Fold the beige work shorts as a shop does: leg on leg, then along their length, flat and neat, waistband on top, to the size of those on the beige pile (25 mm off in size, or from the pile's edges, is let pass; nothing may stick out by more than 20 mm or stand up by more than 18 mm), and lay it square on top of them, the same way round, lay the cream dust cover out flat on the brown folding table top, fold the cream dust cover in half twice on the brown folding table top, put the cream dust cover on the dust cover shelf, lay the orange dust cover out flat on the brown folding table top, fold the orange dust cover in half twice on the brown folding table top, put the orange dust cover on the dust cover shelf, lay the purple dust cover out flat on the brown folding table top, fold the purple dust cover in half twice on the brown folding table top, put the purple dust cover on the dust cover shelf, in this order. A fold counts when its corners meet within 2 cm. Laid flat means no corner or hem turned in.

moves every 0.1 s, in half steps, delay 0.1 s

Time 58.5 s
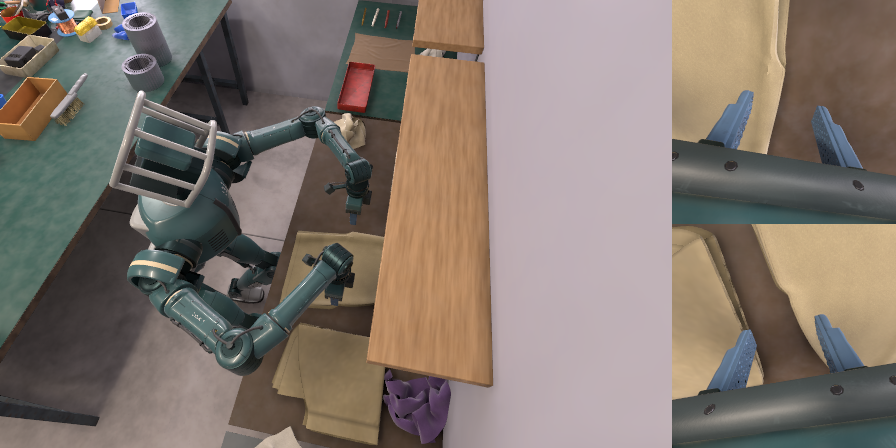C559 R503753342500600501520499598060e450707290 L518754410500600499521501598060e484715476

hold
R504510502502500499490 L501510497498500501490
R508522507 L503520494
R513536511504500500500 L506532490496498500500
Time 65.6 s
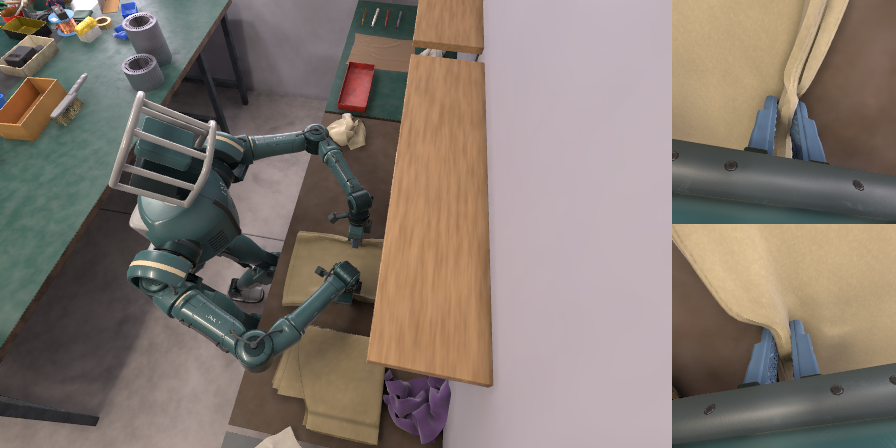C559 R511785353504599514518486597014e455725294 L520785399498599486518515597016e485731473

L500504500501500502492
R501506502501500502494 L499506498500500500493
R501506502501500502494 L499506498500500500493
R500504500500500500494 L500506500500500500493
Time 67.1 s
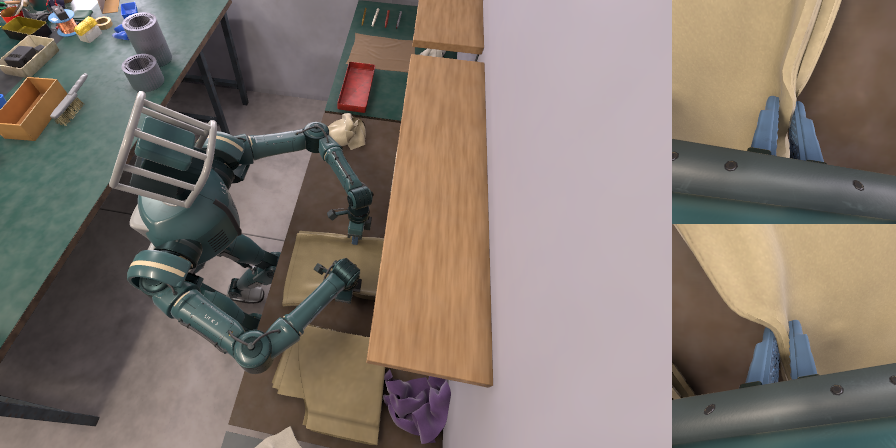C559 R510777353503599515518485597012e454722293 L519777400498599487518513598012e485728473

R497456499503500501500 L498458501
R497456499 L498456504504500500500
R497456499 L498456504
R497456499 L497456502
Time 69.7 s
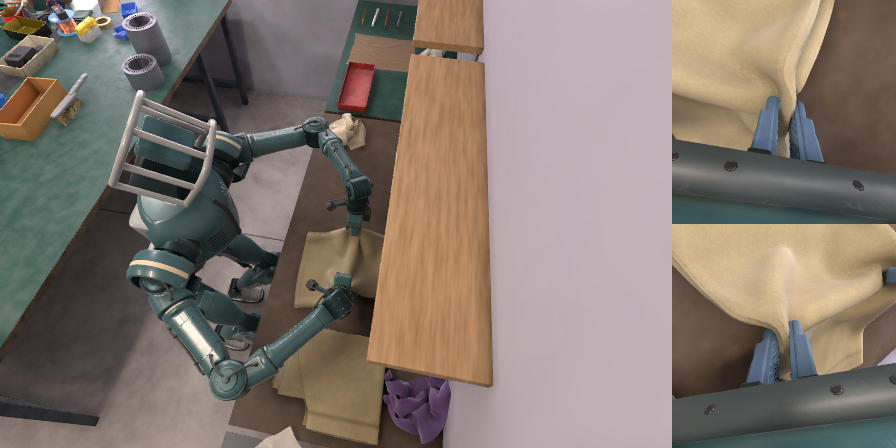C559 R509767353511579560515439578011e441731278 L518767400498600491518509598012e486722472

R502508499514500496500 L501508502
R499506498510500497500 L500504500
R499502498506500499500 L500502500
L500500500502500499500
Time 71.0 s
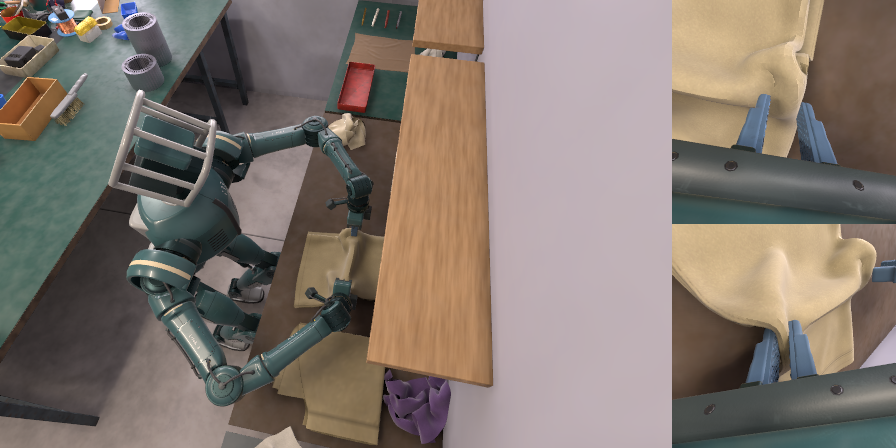C559 R509768352513574566514433573011e439734277 L519767404498600491518509598038e484723475

L505498520500500500538
L504498514
hold
hold
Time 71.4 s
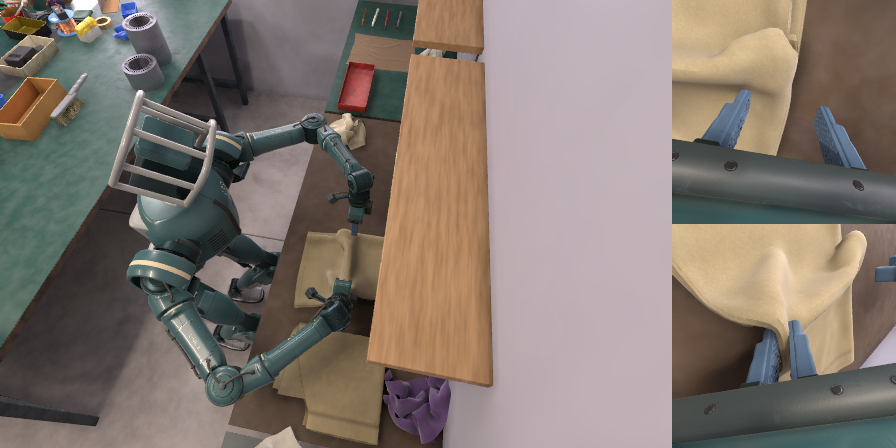C559 R509768352513574566514433573011e439734277 L519767408498600491518509598074e484723477

hold
hold
L501488502502492499500
L500474504504484500500
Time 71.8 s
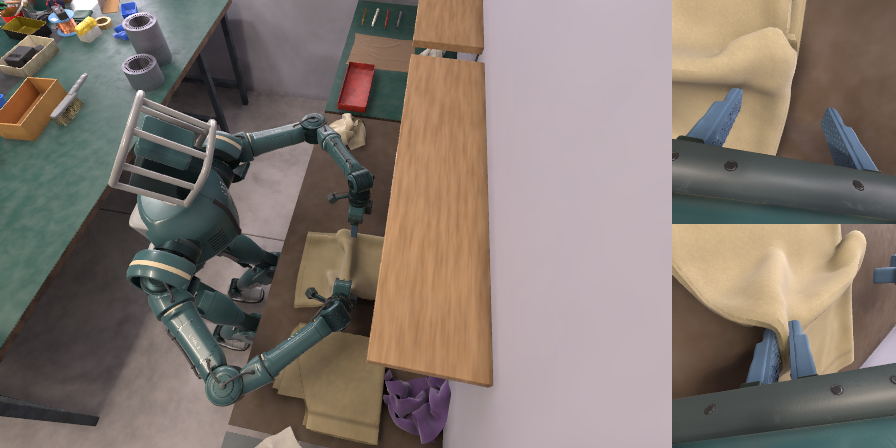C559 R509768352513574566514433573011e439734277 L519767408498600491518509598080e484723477

L500460504506476499500
L500454504509470499500e501464490
L500460504511466498500e502468487
L501470502511466498500e503476485
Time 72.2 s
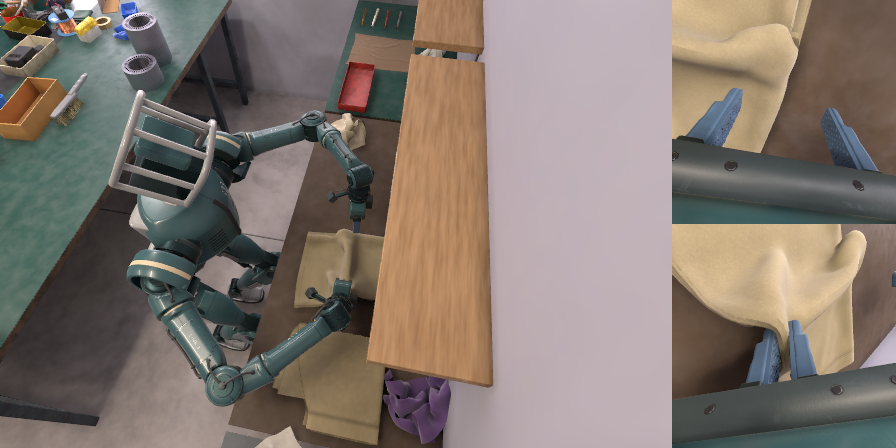C559 R509768352513574566514433573011e439735277 L519758409500600496498504600080e484717475

L502484499507466496500e504486486
L502494499505466493500
L501498497506466490500
L499498494507466492500
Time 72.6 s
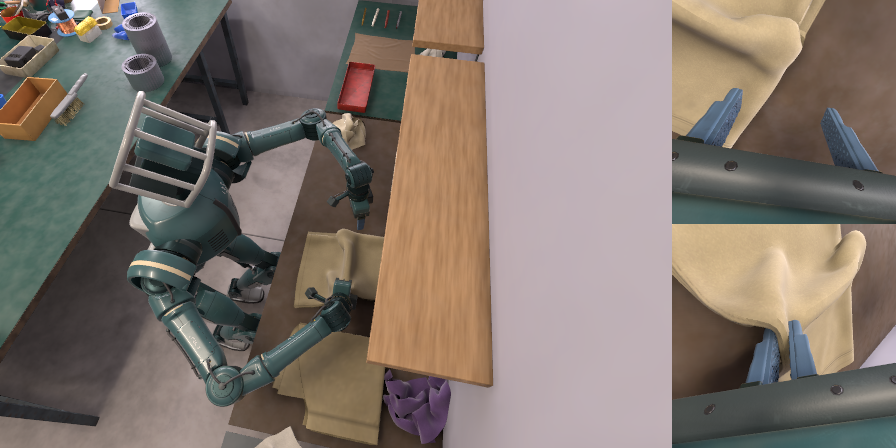C559 R509768352513574566514433573011e439734277 L520755409504600502472499596080e485714473

L499498491505466493500
L499498491505466493500
L499498491506466490500
L498498489506466490500
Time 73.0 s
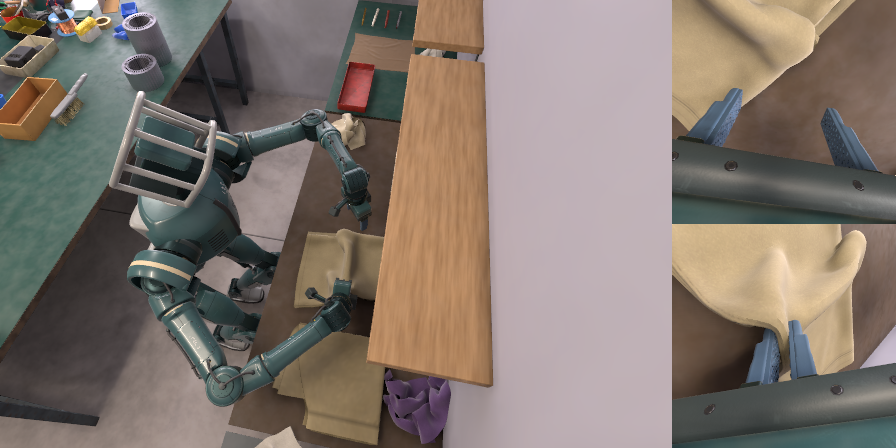C559 R509768352513574566514433573011e439734277 L520755407509599509448497585080e486713470

L497500488505468493500e503484477
L499500487505468493500e502478476
L499498487506466490500e500474477
L497498488506466490500e501478474
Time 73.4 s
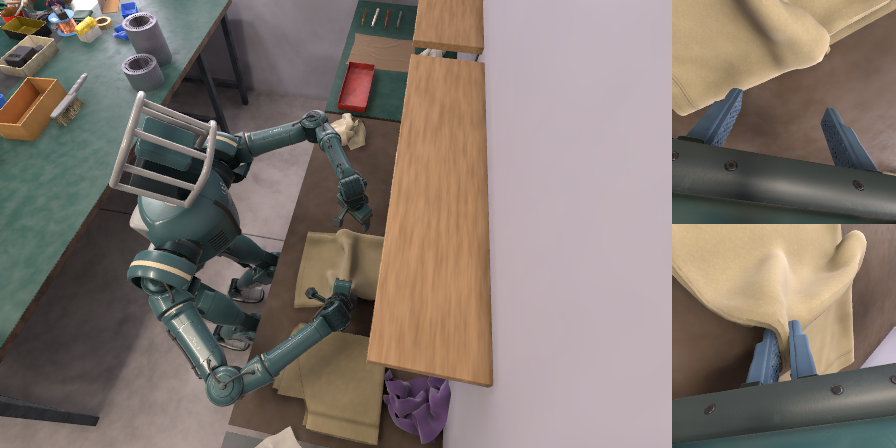C559 R509768352513574566514433573011e439734277 L519755405512598516428498570080e486709465

L496498489505466493500e501484474
L496500489507468492500e501482469
L496504486513470490500e498472460
L496506481518470492500e496468442
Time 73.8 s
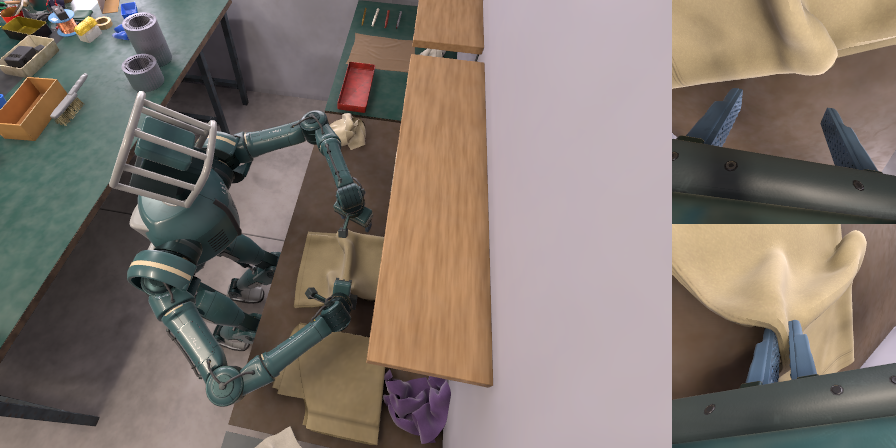C559 R509768352513574566514433573011e439735277 L519755402514596524413500549080e486704458

L496512481519472493500e496474438
L494518482519474493500e493480437
L495522484517476493500e493484440
L495520484515478494500e491488445
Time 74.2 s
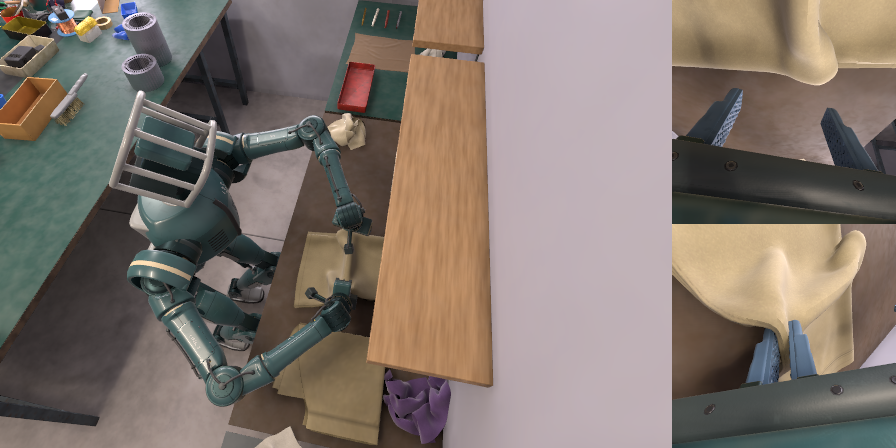C559 R509768352513574566514433573011e439735277 L518758398512590541405499530080e485700444

L496516489511484496500e493494456
L496512493509488495500e494496469
L498506497
hold
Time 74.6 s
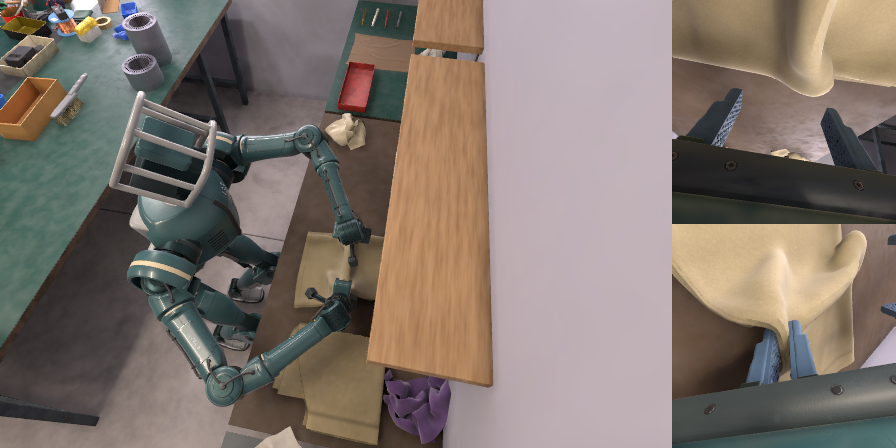C559 R509768352513574566514433573011e439734277 L517761396510586549402501518080e484698437

hold
L494506501501498502520
L486512504501496502500
L478518506503492501500
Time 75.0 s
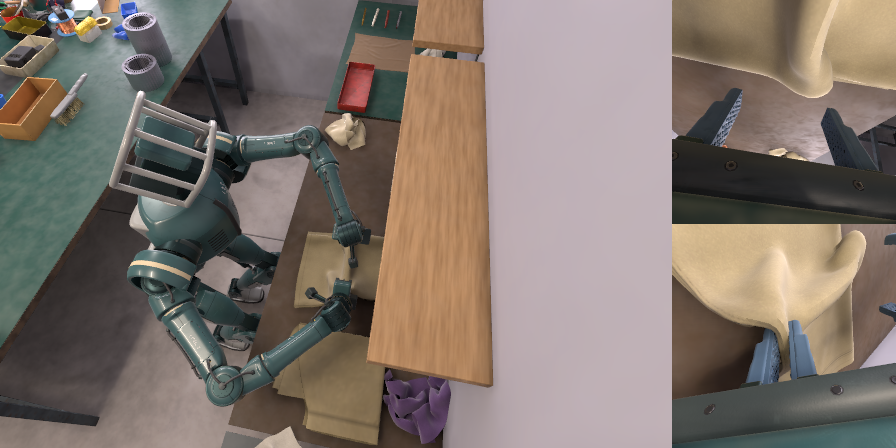C559 R509768352513574566514433573011e439734277 L516762396509586550402500517089e484699437

L473524506503490501500e497496499
L473528506503490501500e495490491
L479528503502488499500e498498492
L485534502502490499500
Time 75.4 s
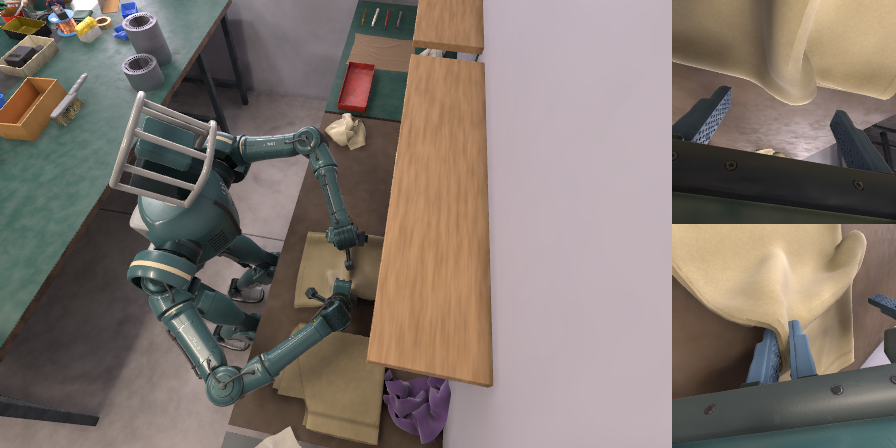C559 R509768352513574566514433573011e439735277 L511767397505585552401500510100e484698436

L491538501
L496538500
L498536501
L500534500
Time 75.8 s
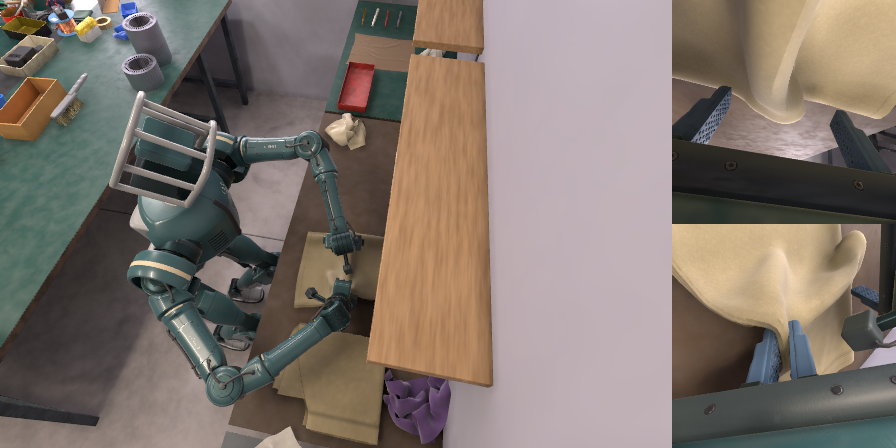C559 R509768352513574566514433573011e439735277 L509775397504585553400500507100e485703435

L500528500
L500522500
L500516500
hold
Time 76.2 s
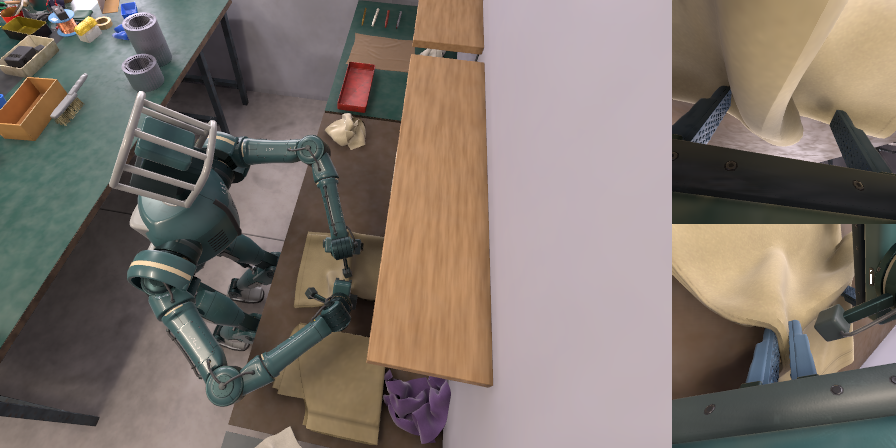C559 R509768352513574566514433573011e439735277 L509781397504585553400500507100e486706434

hold
hold
L503500501500498500497
L504500500
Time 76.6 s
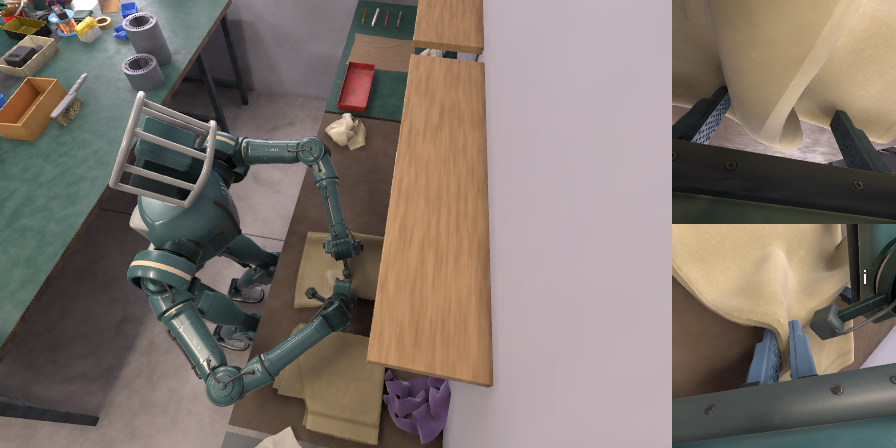C559 R509768352513574566514433573011e439735277 L509781397504585553400500506097e486706434

L504500500501500502497
L504500500
L504502500500500500497
L506502499
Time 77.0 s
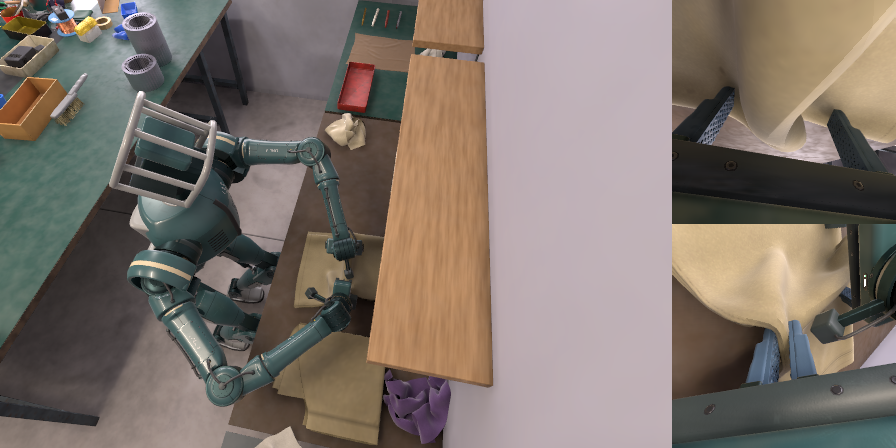C559 R509768352513574566514433573011e439735277 L510782397503585553400499506091e486707434

L506500499500500500497
L504500500
L504500500500500500497
L504500500
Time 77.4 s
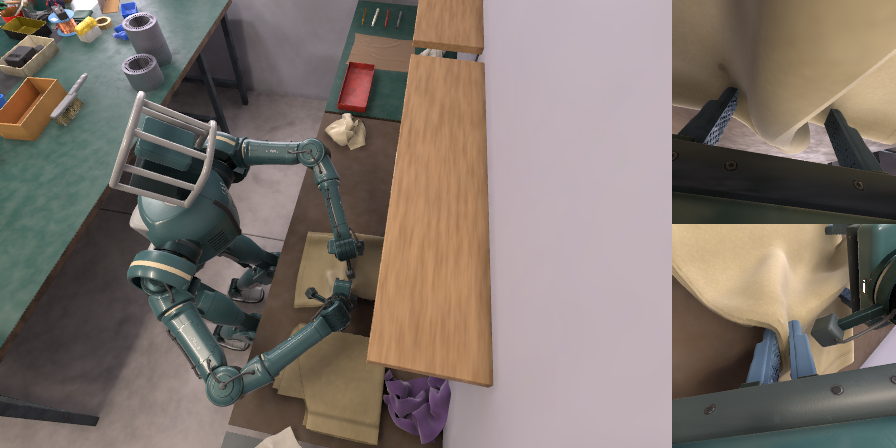C559 R509768352513574566514433573011e439735277 L511782397503585553400499506085e486707433

L502500499500500500497
hold
L500500500500500500497
hold
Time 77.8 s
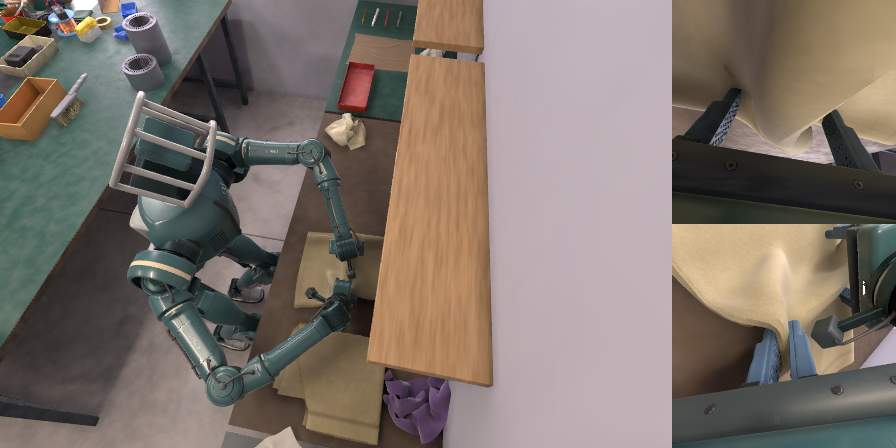C559 R509768352513574566514433573011e439735277 L511782397503585553400499506079e486707433

L500500500500500500497
hold
L500500500500500500497
hold
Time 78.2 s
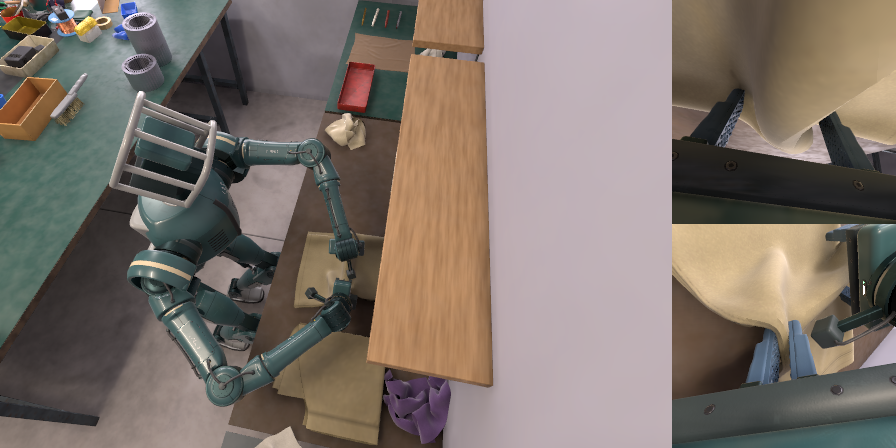C559 R509768352513574566514433573011e439735277 L511782397503585553400499506074e486707433

L500500500500500500497
hold
L500500500500500500497
hold
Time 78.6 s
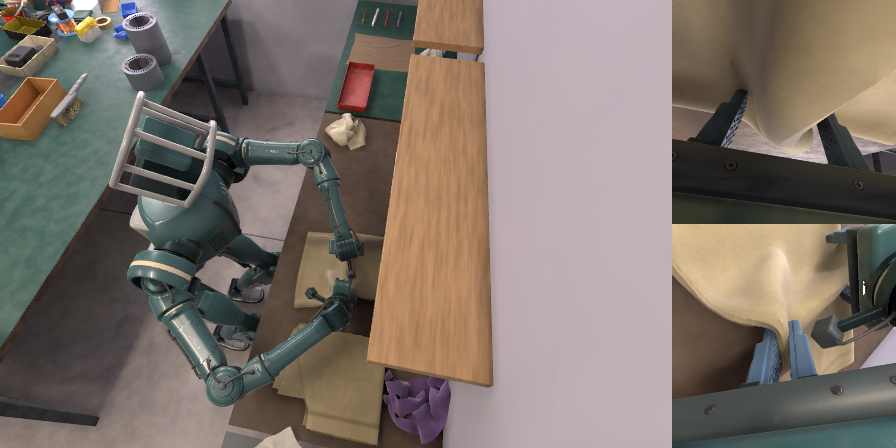C559 R509768352513574566514433573011e439735277 L511782397503585553400499506068e486707433

L500500500500500500497
hold
L500500500500500500497
hold
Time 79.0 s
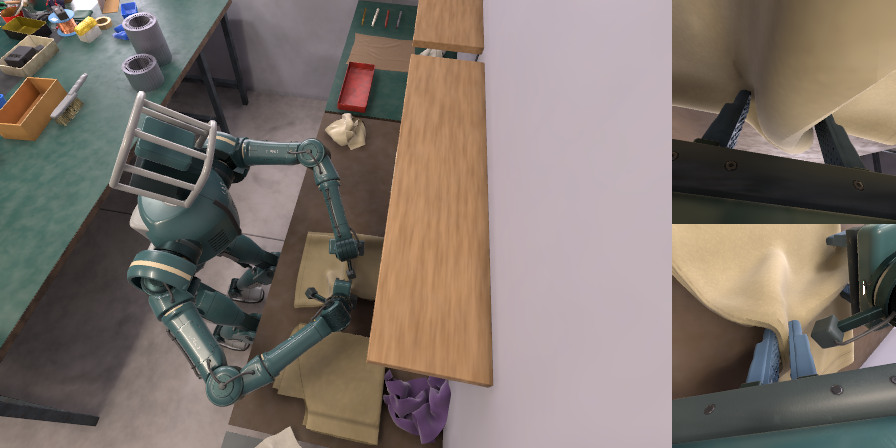C559 R509768352513574566514433573011e439735277 L511782397503585553400499506062e486707433

L500500500500500500497
L500500500500500500490
L500500500500500500490
L500500500500500500490
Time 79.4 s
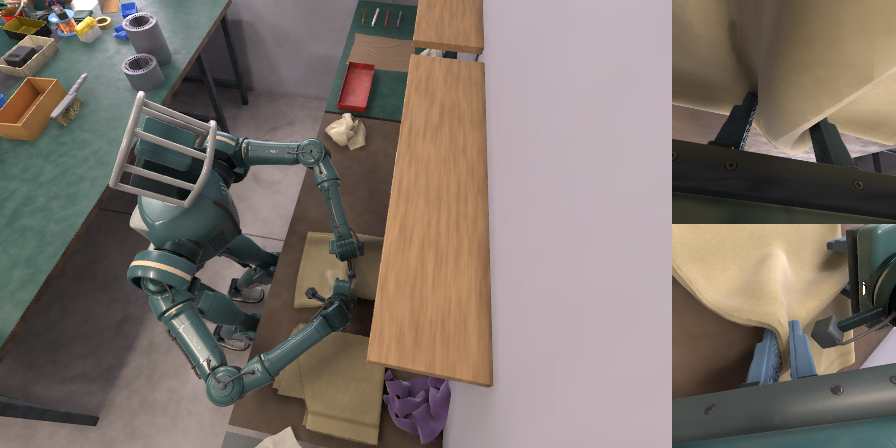C559 R509768352513574566514433573011e439735277 L511782397503585553400499506049e486707433

L500500500500500500490
L500500500500500500490
L500500500500500500490
L500500500500500500490
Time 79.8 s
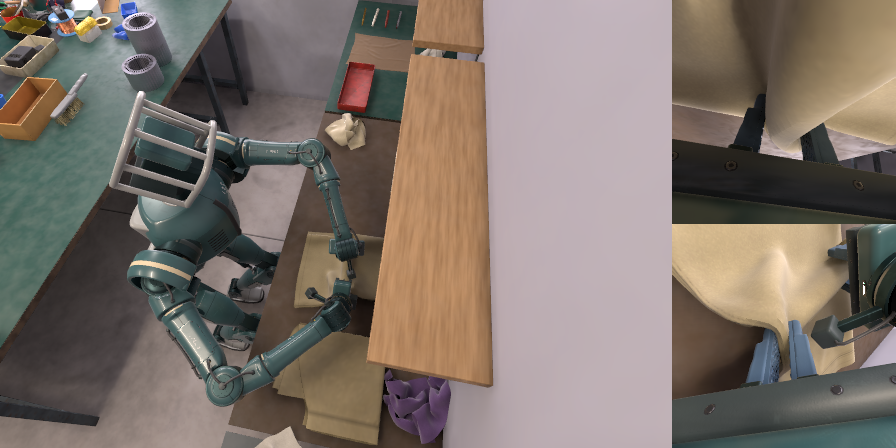C559 R509768352513574566514433573011e439735277 L512782397503585553400499506029e486707433

L500500500500500500490
L500500500500500500490
L500500500500500500490
L500500500500500500493
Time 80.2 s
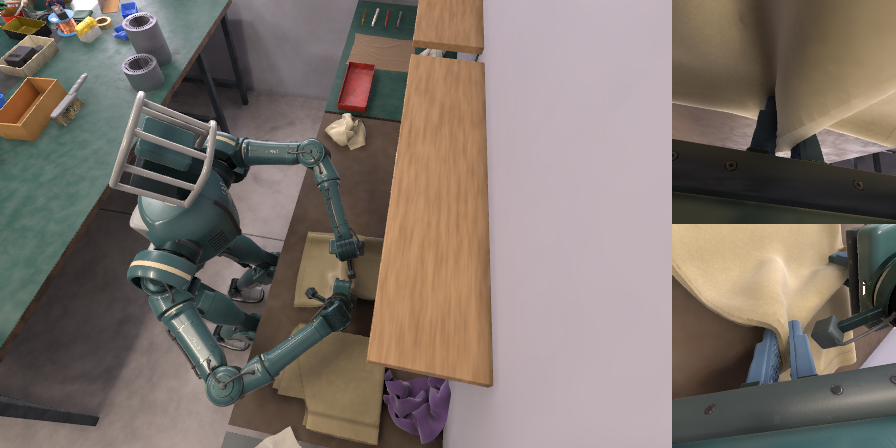C559 R509768352513574566514433573011e439735277 L512782397503585553400500506012e486707433

L500500500500500500494
hold
L498500501
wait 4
L503498501500502500500
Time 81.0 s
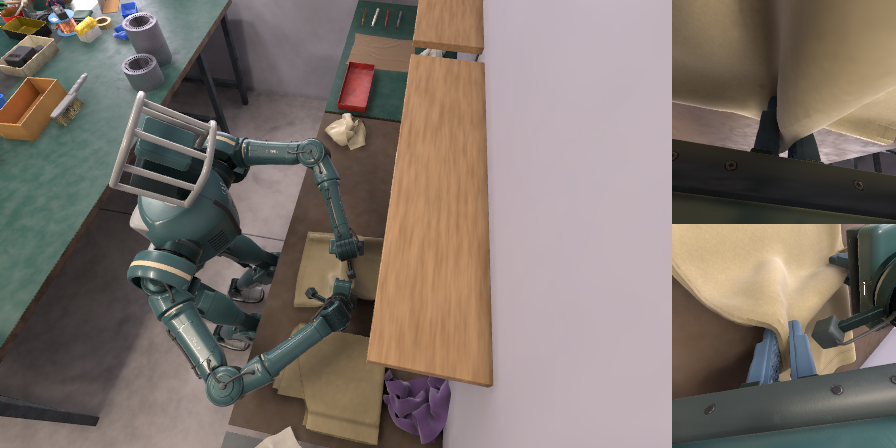C559 R509768352513574566514433573011e439735277 L512782397503585553400500506009e486707433

L507494500500506500500
L514488501500510500500
L517484502500512500500
L516484500500510500500e496486498
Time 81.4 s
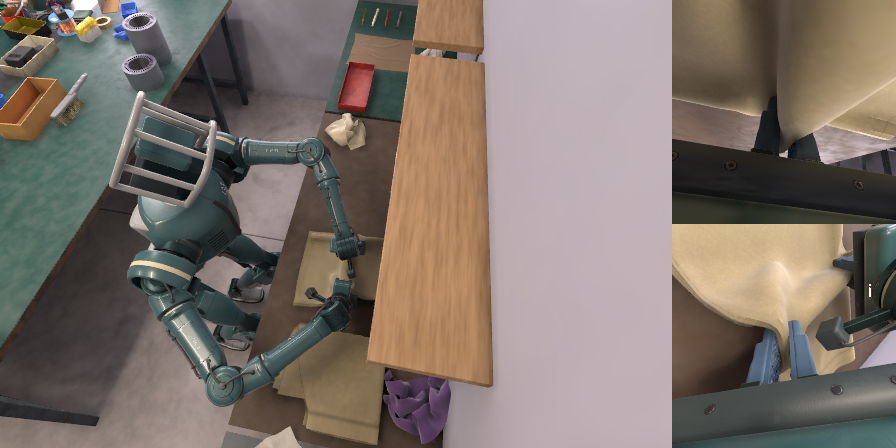C559 R509768352513574566514433573011e439735277 L514779397506585552401500513009e486706434

L513488499502510499500
L512490500502508499500
L509494499
L504496500500502500500
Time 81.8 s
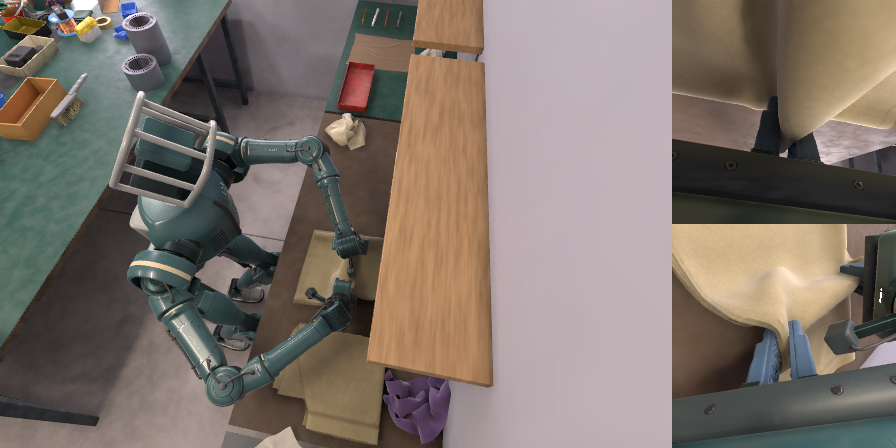C559 R509768352513574566514433573011e439735277 L517777397509585553402500518009e485704433

hold
hold
hold
R498500492500500500540
R496500486500500500540
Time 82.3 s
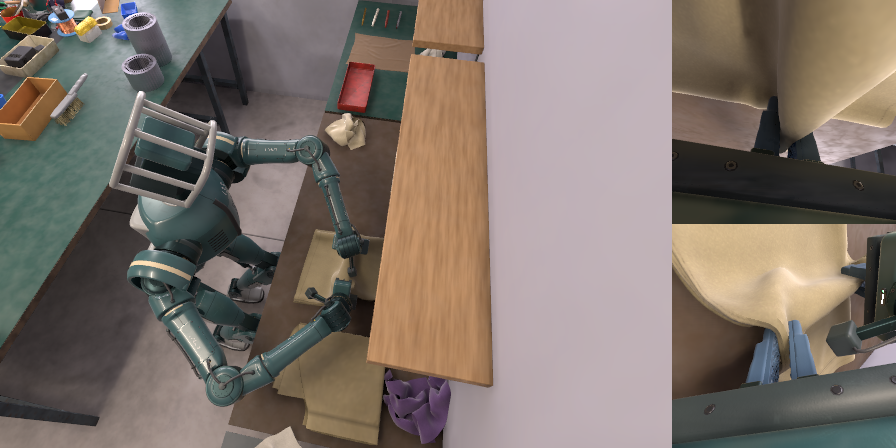C559 R509768352513574566514433573013e438735277 L517777397510585553402500518009e485704433

R494500482500500500540
R494502482500500500540
R496502481500500500540
R497502483500500500540
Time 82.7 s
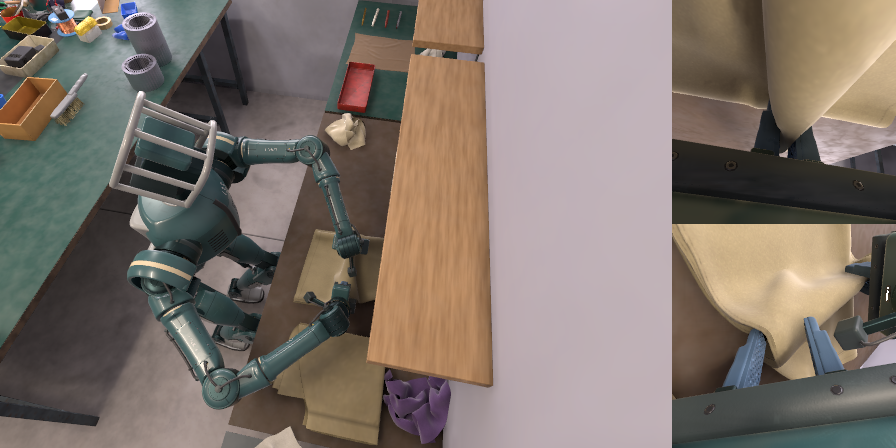C559 R508768348513574566514433573054e436735275 L517777397510585553402500518009e485704433

R498500489500502500540
R498500497500500500532
hold
hold
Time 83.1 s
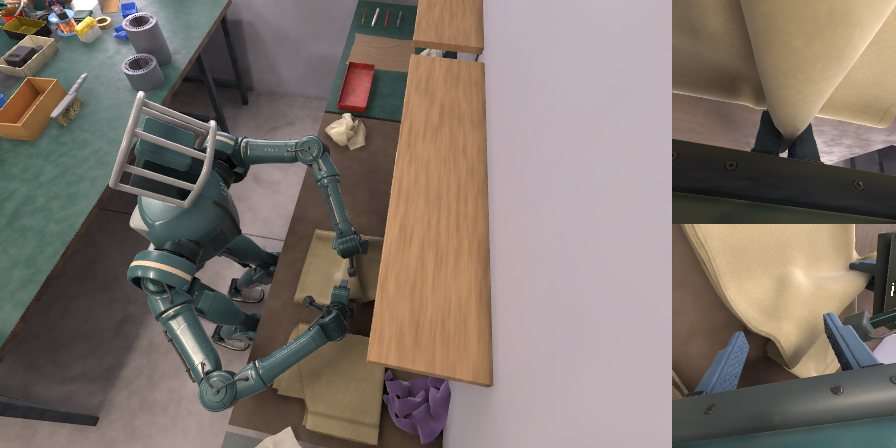C559 R507768347513574566514433573090e435735274 L517777397510585553402500518009e485704433

hold
hold
R499492491498496497500
R498482480497488490500
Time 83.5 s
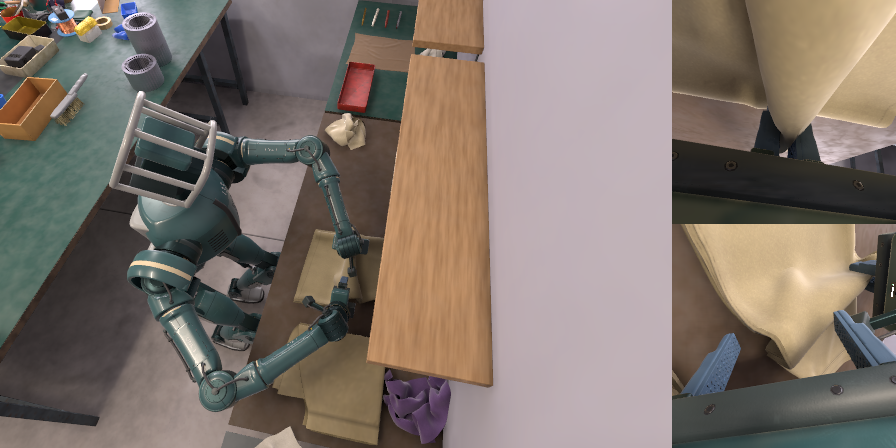C559 R507768346513574566512433573095e435734274 L517777397510585553402500518009e485704433

R497474474497482483500
R496474472497476479500
R496478477494474478500
R498484485494474478500
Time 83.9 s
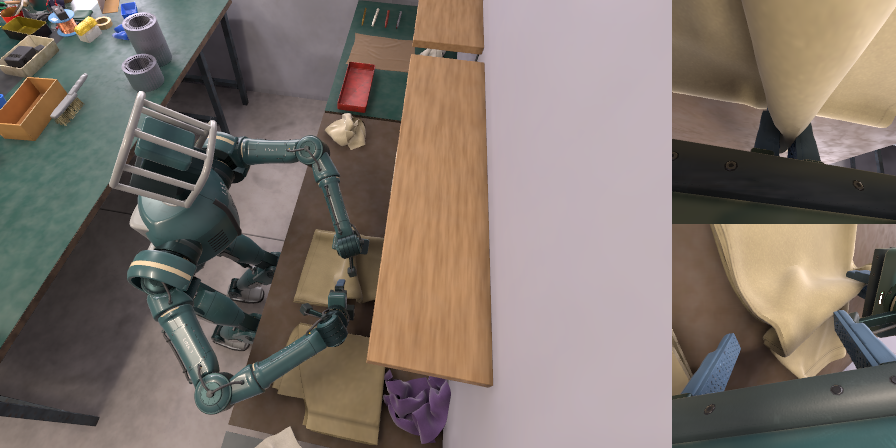C559 R507763341513574566493434575095e433733272 L517777397510585553402500518009e485704433

R500492493494472478500
R501498497494472478500
R498502501494472478500
R498502501494474478500
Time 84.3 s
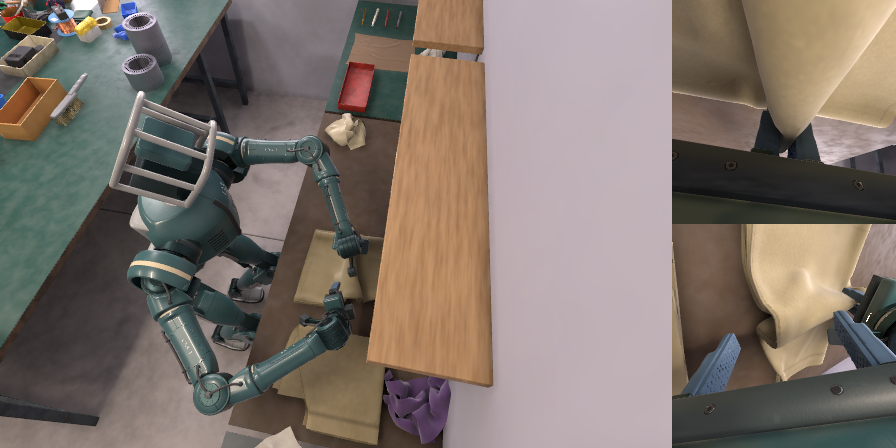C559 R507762339512575566467441573095e433734273 L517777397510585553402500518009e485704433

R500502500494474478500
R501500502494472478500e500496500
R501500502494472478500
R501500502492474479500
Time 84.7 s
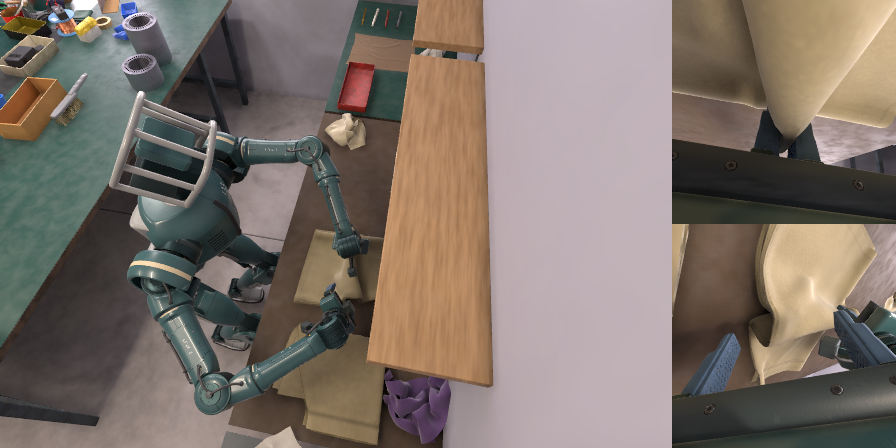C559 R507762340511575565443451566095e434733273 L517777397510585553402500518009e485704433

R501504502492474479500
R499502503494472478500
R500502504494472478500
R500504504494474478500
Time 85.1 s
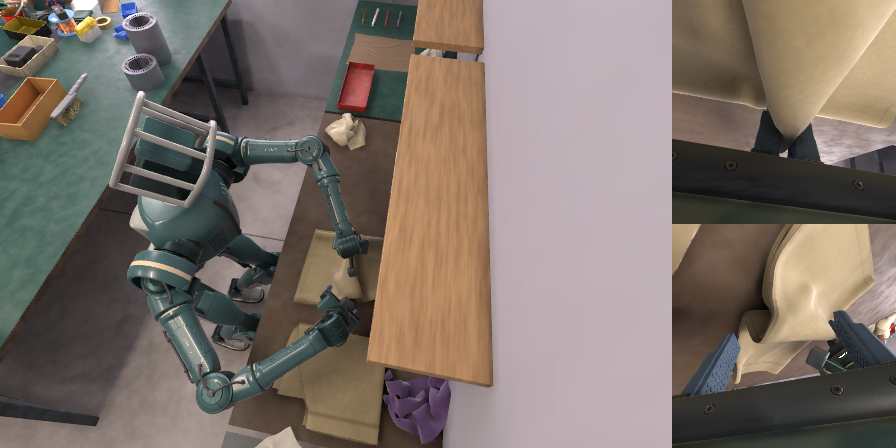C559 R507762340510577563423466554095e435734274 L517777397510585553402500518009e485704433

R500504504494474478500
R500504504494474478500
R501504506492472479500
R503506505492472479500
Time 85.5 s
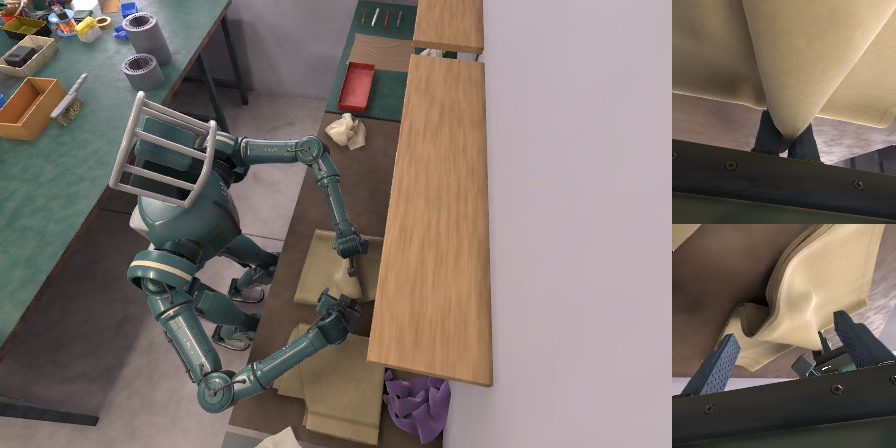C559 R507763341511578562409482538095e435735274 L517777397510585553402500518009e485704433

R503504505496476481500
R501504506495480484500
R500504504496486489500
R500504504498490492500
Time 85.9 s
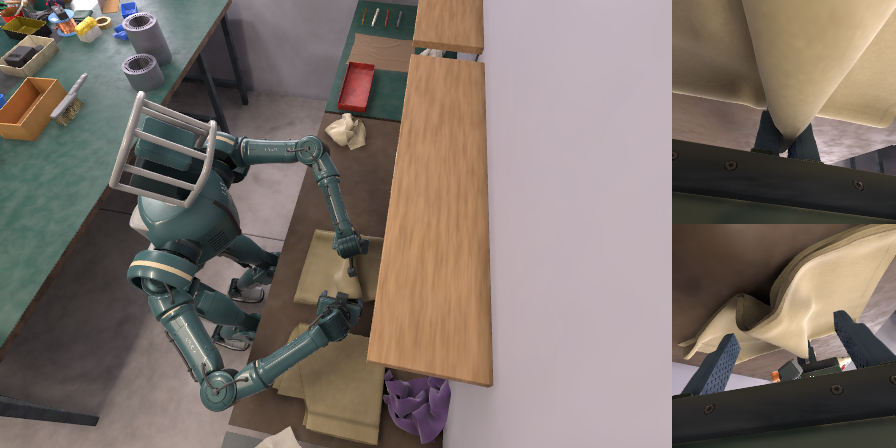C559 R507764342510579561403496522095e436736275 L517777397510585553402500518009e485704433

R501502502500494496500
hold
hold
hold
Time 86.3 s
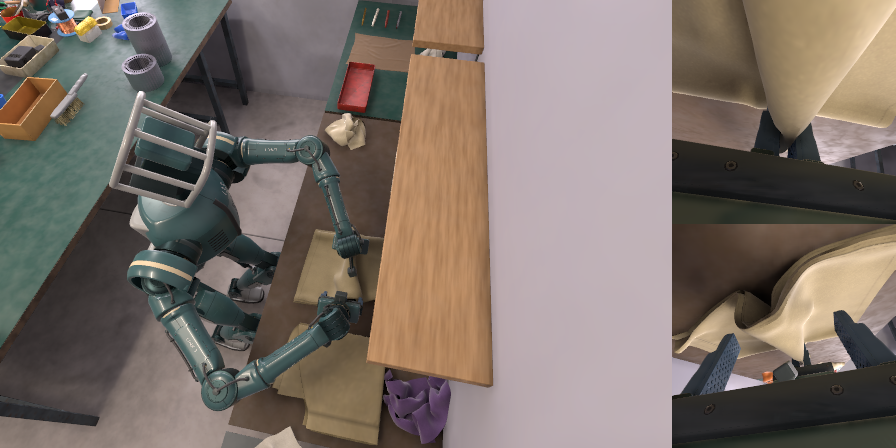C559 R507765342510579561402499518095e436736275 L517777397510585553402500518009e485704433

R501500502500500500510
R506502506500498500500
R512504509500494500500
R518510515500492500500
R520516519499490498500
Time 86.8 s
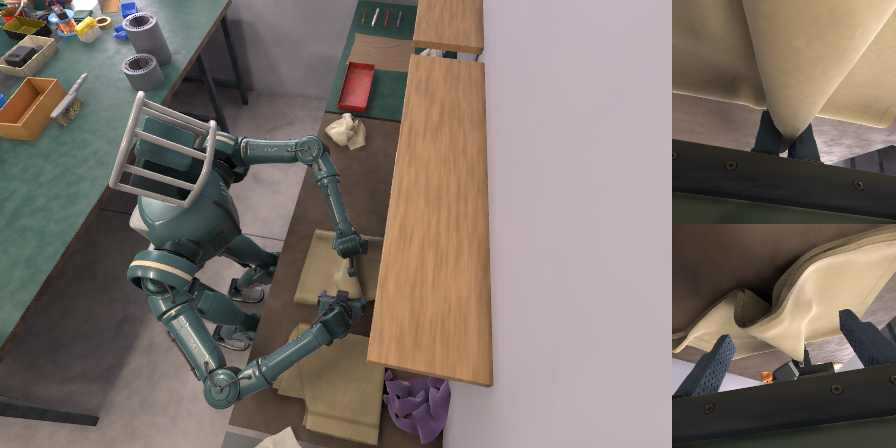C559 R509765344509579561401499516105e439737278 L517777397510585553402500518009e485704433

R516524521499492498500
R510528522502494499500
R507532519
R505532516
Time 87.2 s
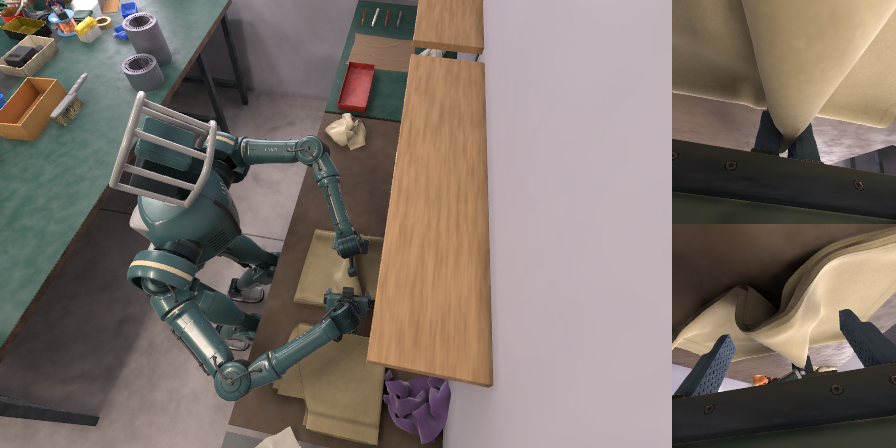C559 R512771349506578562400499510105e443739282 L517777397510585553402500518009e485704433

R504530514
R503526512
R502520508
R500514504
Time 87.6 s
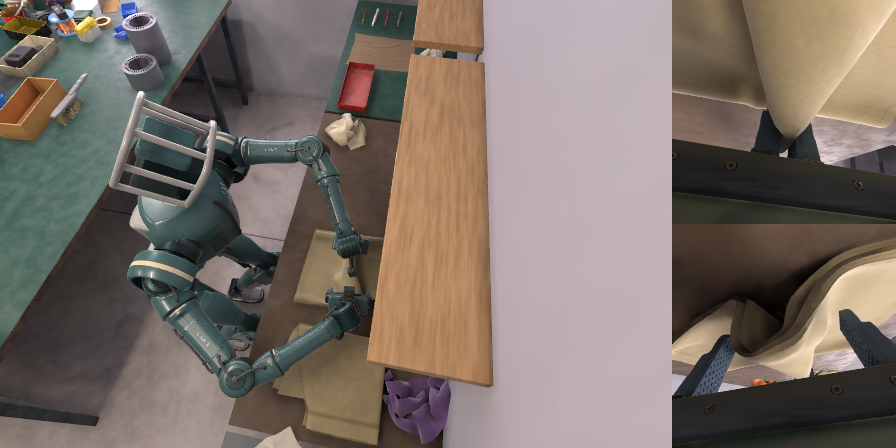C559 R513777352506578562400499510105e443742283 L517777397510585553402500518009e485704433

hold
R500502500
hold
hold
R498500501500500500460
